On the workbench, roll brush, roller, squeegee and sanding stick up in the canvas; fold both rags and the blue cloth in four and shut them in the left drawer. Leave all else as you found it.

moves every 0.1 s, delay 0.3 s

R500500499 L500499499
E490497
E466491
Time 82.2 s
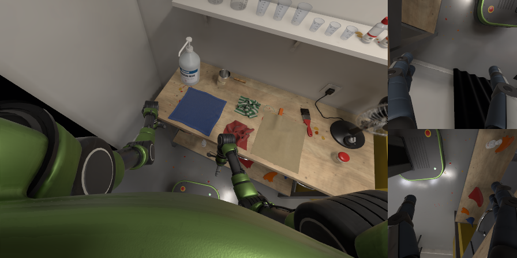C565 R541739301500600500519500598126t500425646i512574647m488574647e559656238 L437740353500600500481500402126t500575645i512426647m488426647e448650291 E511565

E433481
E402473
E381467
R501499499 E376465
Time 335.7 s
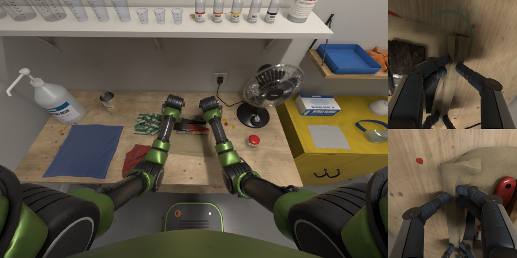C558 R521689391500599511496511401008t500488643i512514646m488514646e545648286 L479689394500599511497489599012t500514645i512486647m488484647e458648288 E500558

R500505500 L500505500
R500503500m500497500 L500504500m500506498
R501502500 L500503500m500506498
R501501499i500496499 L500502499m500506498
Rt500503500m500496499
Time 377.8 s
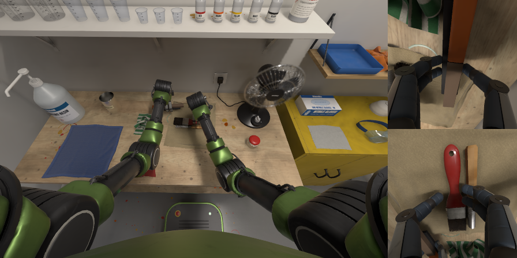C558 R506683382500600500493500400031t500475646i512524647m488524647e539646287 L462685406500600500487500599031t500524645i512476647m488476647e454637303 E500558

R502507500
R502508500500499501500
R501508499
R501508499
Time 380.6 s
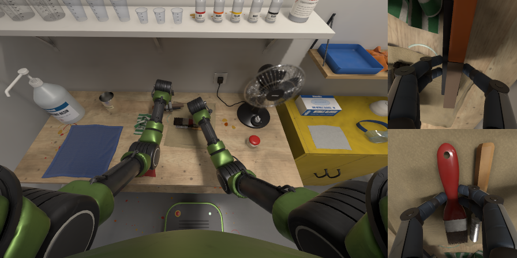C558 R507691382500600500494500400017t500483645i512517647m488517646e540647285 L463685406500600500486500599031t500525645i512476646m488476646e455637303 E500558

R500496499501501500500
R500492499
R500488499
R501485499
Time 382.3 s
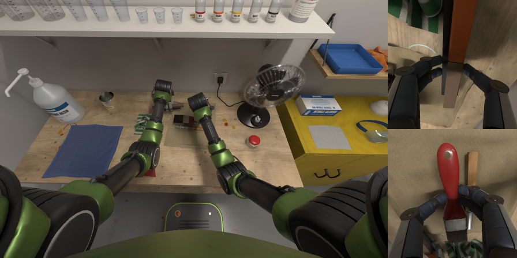C558 R508682380501600500493500400017t500483645i512517647m488517646e540647285 L463685406500600500486500599031t500525645i512476646m488476646e455637303 E500558

R519496484 L504498497
R521495483500502500500 L507499496
R522495482500502500500 L508499496500501500500
R521495482500503500500 L509500495500502501500
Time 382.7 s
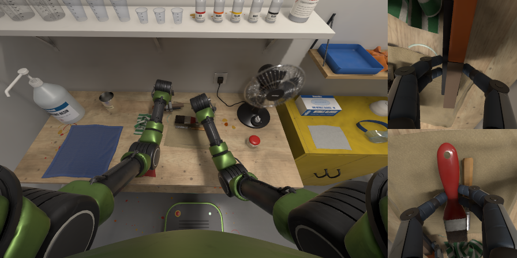C558 R511681377500600500492500400017t500483645i512517647m488517646e541648283 L463685406500600500487500599031t500525645i512476646m488476646e455637303 E500558

R521497481 L510500495
R520497481499502500500 L513500493500503500500
R520497480499502500500 L517499492500503500500
R520498480500503500500 L520499491500504500500
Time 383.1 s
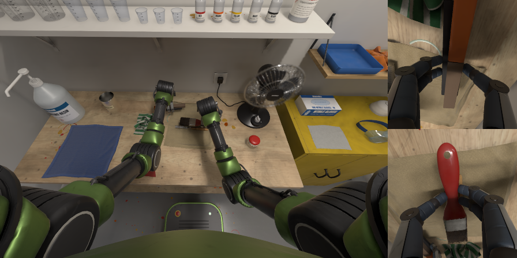C558 R518680371500600501489501401017t500483645i512517647m488517646e545651277 L465685405500600501489499599031t500525645i512476646m488476646e455638302 E500558

R520499480 L523500490500504500500m500506499
R520499480500503500500 L524501488500504500500
R519499480 L525501487500503500500
R518499480500502500500 L524501488500503500500
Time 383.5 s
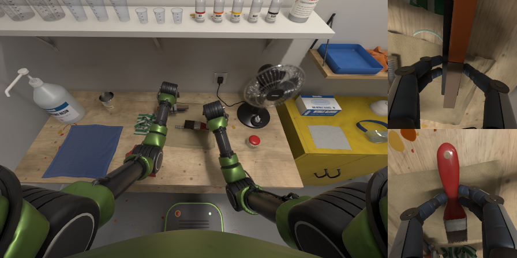C558 R526679365499600500486500401017t500483645i512517647m488517646e548654271 L471686403500600501492499600031t500525645i512476646m488476646e457639300 E500558

R518499480500502500500 L523500488500503500500
R518499479499503500500 L522500489500503500500
R518499479499503500500 L521501489500503500500
R518500478500503500500 L520501490500503499500
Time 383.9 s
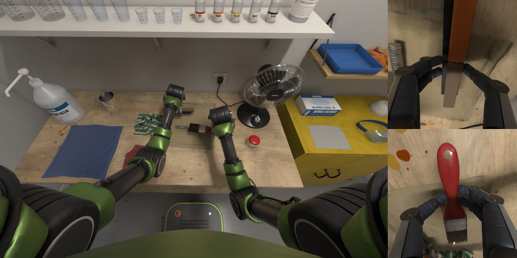C558 R532679358499600500483500401017t500483645i512517647m488517646e552656264 L480686399499600500497500600031t500525645i512476647m488476646e460640298 E500558

R518500479500503500500 L520501489500503499500
R517499479500503500500 L520502488500503500500
R516499481500503500500 L521502487500503500500
R514499483 L523503487500503500500
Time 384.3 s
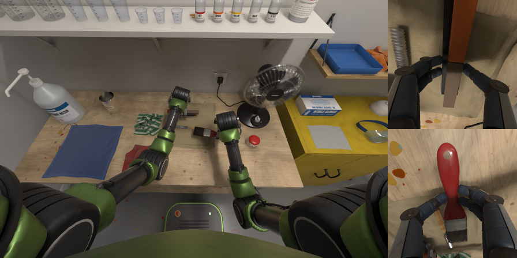C558 R539679351499600500480500402017t500483645i512517647m488517646e554657258 L487687396500600500500500600031t500525645i512476647m488476646e462641296 E500558

R512500486500502500500 L523503487
R510500488 L521504488500502500500
R507500491 L517504489500502500500
R504500494 L513503491500502500500
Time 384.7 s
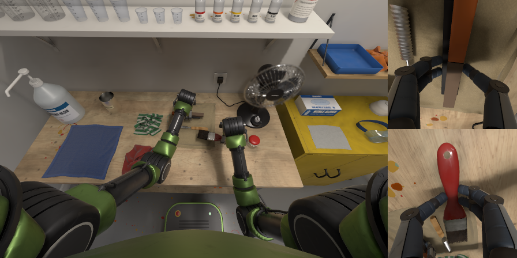C558 R544679345499600500477500403017t500483645i512517647m488517646e556658251 L495688392500600500504500600031t500525645i512476647m488476646e465643293 E500558

R502500497500501499500 L509502493500502500500
L506500495
R500499499
hold
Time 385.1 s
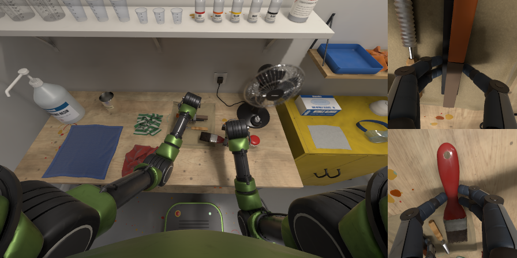C558 R547679342499600500476500403017t500483645i512517647m488517646e557658247 L501690389500600500506500600031t500525645i512476647m488476646e467643292 E500558

hold
hold
hold
R499499499
R498499499
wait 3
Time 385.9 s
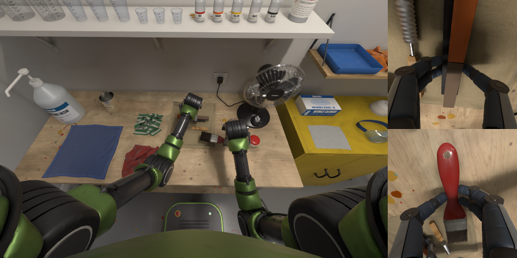C558 R547679342500600500475500403017t500483645i512517647m488517646e557658247 L502690388500600500507500600031t500525645i512476647m488476646e467643291 E500558

L500500499
L500501499
L501502499
L501502499
L500502499
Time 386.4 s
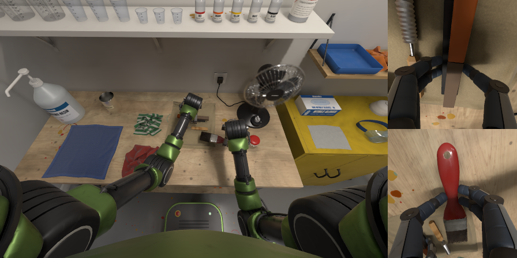C558 R547679342500600500475500403017t500483645i512517647m488517646e557658247 L502690388500600500507500600031t500525645i512476647m488476646e467643291 E500558

hold
hold
Lt500490497i500507498
hold
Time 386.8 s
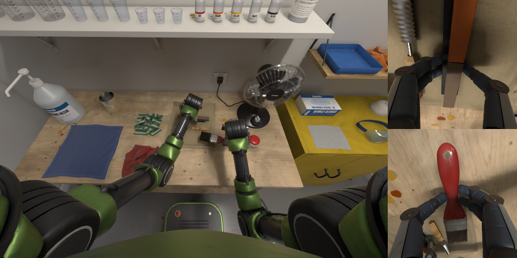C558 R547679342500600500475500403017t500483645i512517647m488517646e557658247 L503691388500600500507500600031t500525645i512476647m488476646e467643291 E500558

hold
L500499498500499499500t500494498i500505499m500504499
Lt500501500i500499500m500499500
L500498498t500505500i500496500m500496500
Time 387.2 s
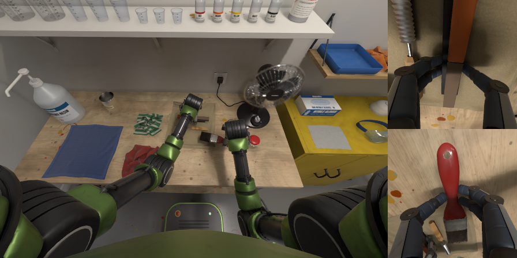C558 R547679342500600500475500403017t500483645i512517647m488517646e557658247 L503691388500600500507500600031t500524645i512476647m488476646e467643291 E500558

Lt500506500i500496500m500496500
Li500496500m500496500
Lt500502500i500498500m500498500
hold
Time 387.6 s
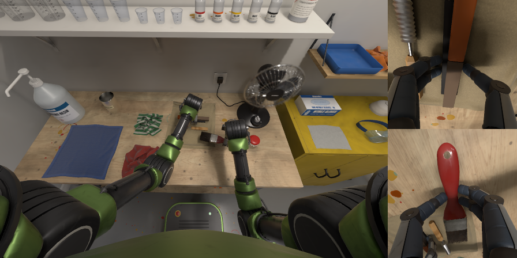C558 R547679342500600500475500403017t500483645i512517647m488517646e557658247 L503691388501600500506500600037t500527645i512473647m488473646e467644291 E500558

hold
L499495499
L499491499
L499485499
L500482497500501501500
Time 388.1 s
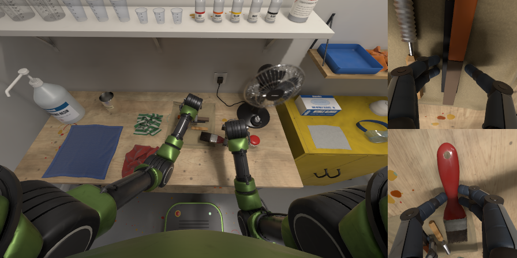C558 R547679342500600500475500403017t500483645i512517647m488517646e557658247 L503691388500600500506500600043t500530645i512471647m488471647e467644291 E500558

L500483492
L501487486
R500499498 L501492480
L501495478
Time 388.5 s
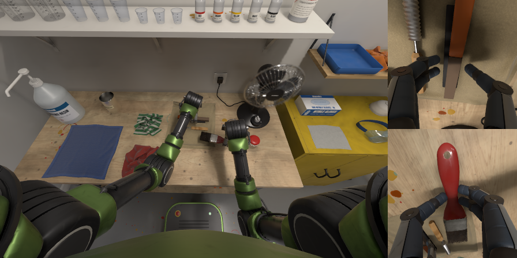C558 R547679342500600500475500403017t500483645i512517647m488517646e557658247 L503686387500600500507500600043t500530645i512471647m488471647e467643291 E500558

L501498477
L501499478
L500501478
L500501479
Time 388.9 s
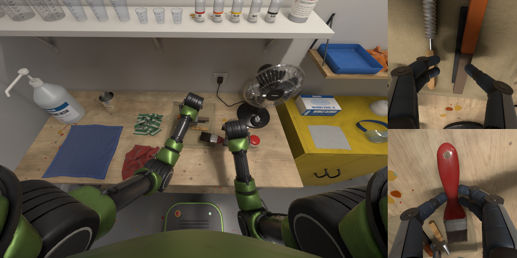C558 R547679342500600500475500403017t500483645i512517647m488517646e557658247 L503684381500600500507500600043t500530645i512471647m488471647e467646287 E500558

L500504481
L500505485500501500500
L500507490
L499506494
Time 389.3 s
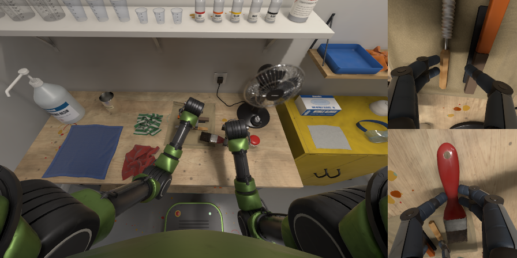C558 R547679342500600500475500403017t500483645i512517647m488517646e557658247 L503684374500600500507500600043t500530645i512471647m488471647e465649281 E500558

L499504496
hold
hold
hold
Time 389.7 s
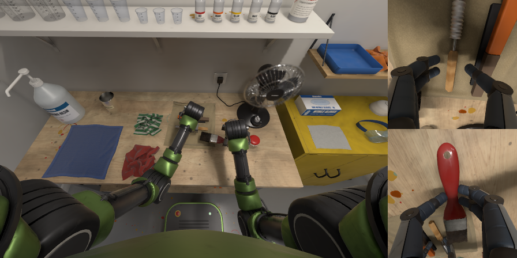C558 R547679342500600500475500403017t500483645i512517647m488517646e557658247 L504686371500600500508500600043t500530645i512471647m488471647e464650278 E500558

L500502499t500496500i500505500m500505500
L500505500
L500507500t500496500
L500508500t500497500
L500508500500499499500
L500507500t500498499i500503499m500502499
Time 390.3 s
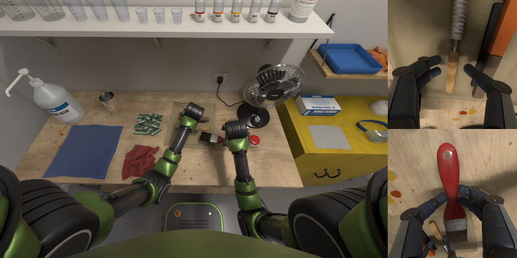C558 R547679342500600500475500403017t500483645i512517647m488517646e557658247 L504687370500600500508500600037t500528645i512474647m488474647e464651278 E500558

L500504500t500500501i500501500m500501500
L500502499500500500500
Li500499500
hold
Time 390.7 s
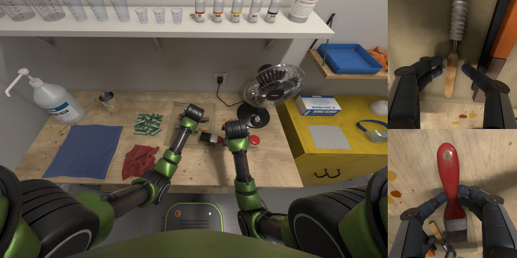C558 R547679342500600500475500403017t500483645i512517647m488517646e557658247 L504690371500600500507500600032t500525645i512476647m488476646e464651277 E500558

Lt500500499
Lt500494499i500504500m500504500
hold
Lt500495500i500504500m500505500
Lt500496500i500505500m500505500
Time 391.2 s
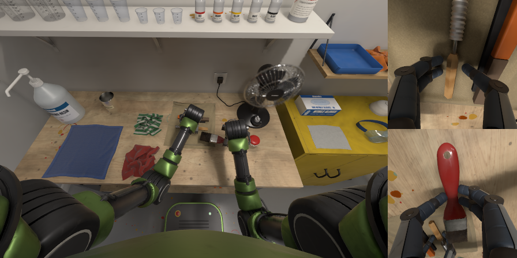C558 R547679342500600500475500403017t500483645i512517647m488517646e557658247 L504691371500600500507500600032t500525646i512476646m488476646e464651277 E500558

Lt500496500m500505500
L500499499500501500500t500496500i500504500m500505500
Lt500501500i500505500m500499500
Lt500497499i500502499m500503499
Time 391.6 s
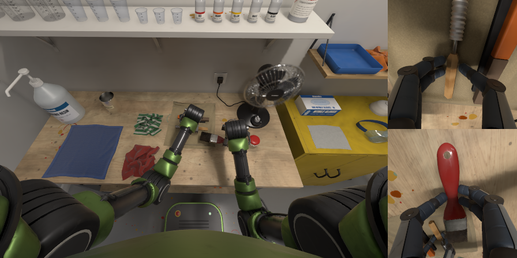C558 R547679342500600500475500403017t500483645i512517647m488517646e557658247 L504691371500600500507500600021t500519645i512481646m488482646e464651277 E500558

Lt500489496i500507497m500508497
Lt500482492i500511495m500514495
Lt500481491i500513495m500515494
Lt500482492i500514495
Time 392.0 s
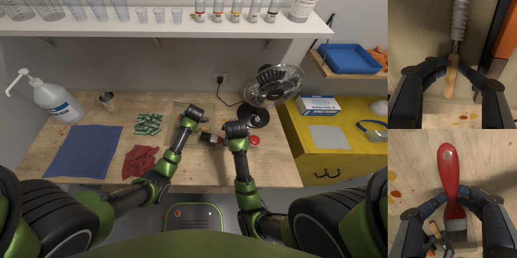C558 R547679342500600500475500403017t500483645i512517647m488517646e557658247 L504691371500600500508500600018t500519646i512484647m488483647e464651277 E500558

Lt500483493m500516494
L499497499
L499495500500499500500
L499493502
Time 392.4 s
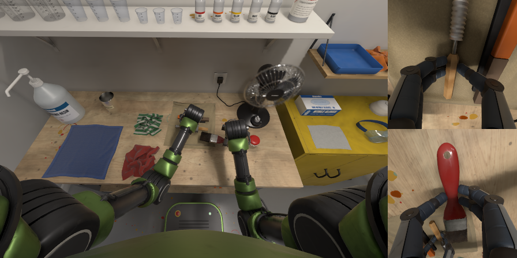C558 R547679342500600500475500403017t500483645i512517647m488517646e557658247 L504691371500600500508500600015t500516644i512484646m488483647e464651277 E500558

L500493504501499500500
L500494506501499500500
L501496508
L501497509
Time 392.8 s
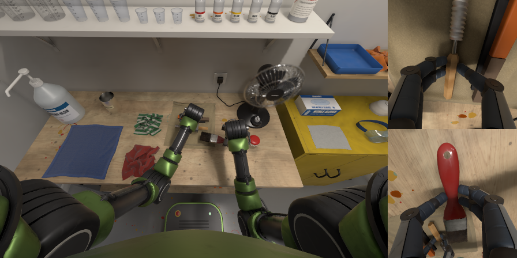C558 R547679342500600500475500403017t500483645i512517647m488517646e557658247 L504690371500600500507500600015t500516644i512484646m488483647e464650278 E500558

L501498509
L501498509
L501499509
L501500508
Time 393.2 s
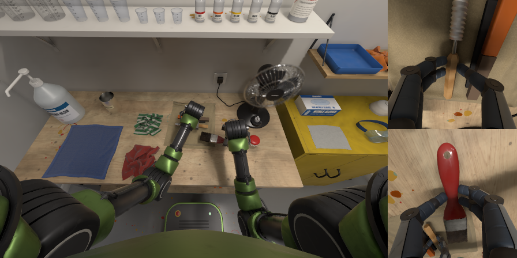C558 R547679342500600500475500403017t500483645i512517647m488517646e557658247 L504689374500600500506500600015t500516644i512484646m488483647e465649280 E500558

L501500507
L500501505
L500500503
L499500501
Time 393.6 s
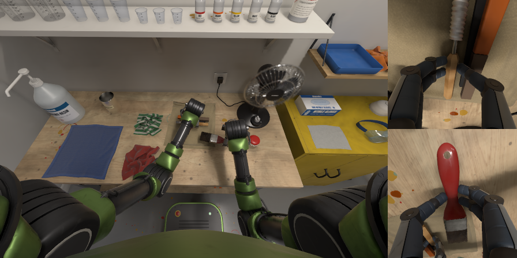C558 R547679342500600500475500403017t500483645i512517647m488517646e557658247 L505689378500600500506500600015t500516644i512484646m488483647e466648283 E500558

hold
hold
hold
L500501500503500500500t500484494i500515494
L500502500505500500500
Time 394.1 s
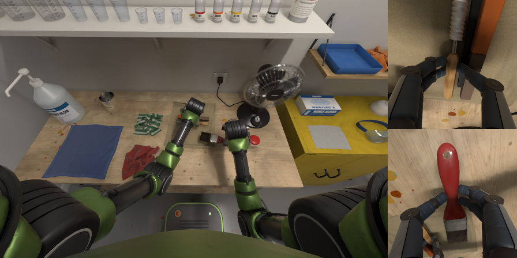C558 R547679342500600500475500403017t500483645i512517647m488517646e557658247 L505689379500600500507500600015t500516644i512484646m488483647e466647284 E500558

hold
hold
hold
L500500498501500500500t500487495i500511496m500512496
L500500497t500496499i500504499m500504499
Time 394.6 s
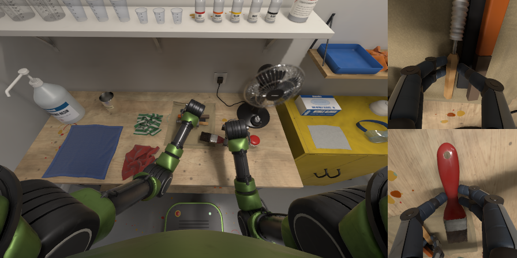C558 R547679342500600500475500403017t500483645i512517647m488517646e557658247 L505690379500600504506496600015t500516645i512484646m488483646e466648283 E500558

L500500496t500501500i500499500m500499500
L500500496t500502500i500498500m500498500
Lt500503500i500497500m500497500
hold
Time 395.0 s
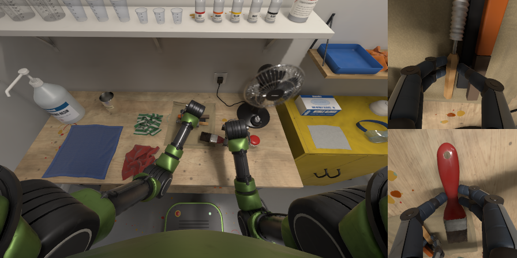C558 R547679342500600500475500403017t500483645i512517647m488517646e557658247 L505690379500600505506495600016t500516645i512484646m488483647e466648282 E500558

hold
Lt500502500
hold
hold
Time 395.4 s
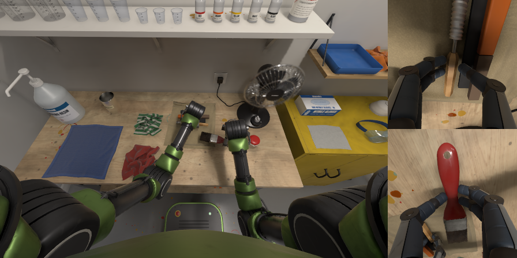C558 R547679342500600500475500403017t500483645i512517647m488517646e557658247 L505690379500600506506494600021t500519645i512481647m488480647e466649282 E500558

L499499498503501500500
L499498497507501500500
L499497496511500500500
L499496496514500500500
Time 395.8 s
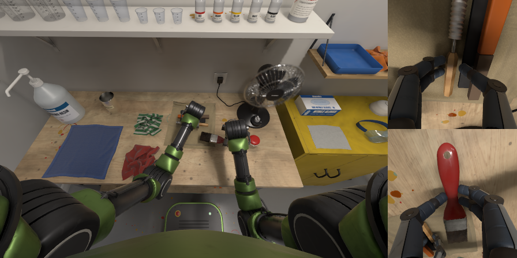C558 R547679342500600500475500403017t500483645i512517647m488517646e557658247 L505690379500600506506494600023t500520644i512480647m488480647e465649282 E500558

L499496495516500500500i500499500
L499497496517500500500t500501501
L500498497518500500500
L499499498517500500500
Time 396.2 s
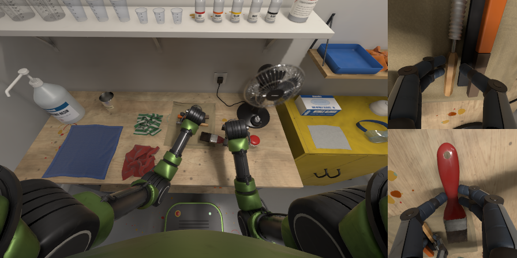C558 R547679342500600500475500403017t500483645i512517647m488517646e557658247 L505689378500598519507481598024t500521645i512480647m488480647e464651276 E500558

L500500499513501500500
L500499501508501500500
L500499503504500499500
L500500504
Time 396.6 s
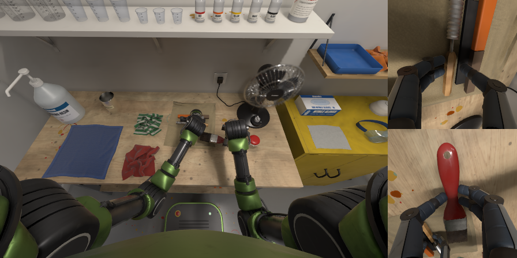C558 R547679342500600500475500403017t500483645i512517647m488517646e557658247 L505688378500592538507462592025t500522646i512479647m488480647e460655267 E500558

L500500504501500500500
L500500504501500500500
hold
L500500501
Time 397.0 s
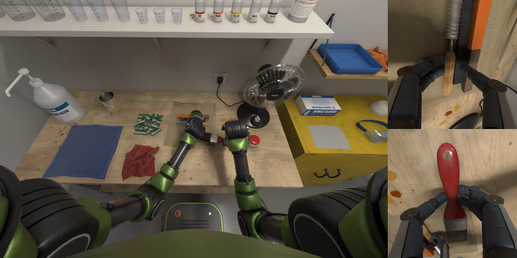C558 R547679342500600500475500403017t500483645i512517647m488517646e557658248 L505688379501590543507457590025t500522646i512479647m488480647e459655265 E500558

hold
L500499500
hold
hold
